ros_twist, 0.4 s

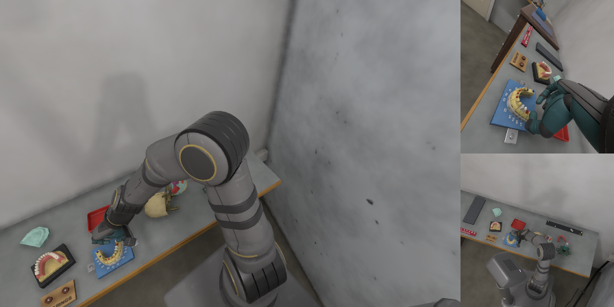R 387 236 63, 0 0 -100, 48 88 0, 8, tips 14 24 90, 15 54 91, 5 37 62. Base. Head -39 48. Camera 1 109 688, 52 -43 -74, -63 -78 0

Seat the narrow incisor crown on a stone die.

twist: {linear: {x: 0.103, y: -0.149, z: 0.173}, angular: {x: 0.01, y: 0.01, z: -0.84}}
gripper: {position: 0.009}
thumb: {thumb_x: 0.000, thumb_y: 0.000, thumb_z: 0.000}
index: {index_x: 0.000, index_y: 0.000, index_z: 0.000}
middle: {middle_x: 0.000, middle_y: 0.000, middle_z: 0.000}
cmd_vel: {linear: {x: 0.000, y: 0.000}, angular: {z: 0.000}}
head: {pan: 0.00, tilt: 0.00}
